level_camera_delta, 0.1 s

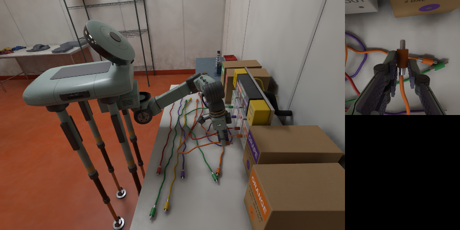R 182 548 580, 22 97 -5, -19 0 -98, 16. Base. Camera 682, -4 56 83, 100 8 0

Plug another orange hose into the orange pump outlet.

R525531539501493501484 B500500500
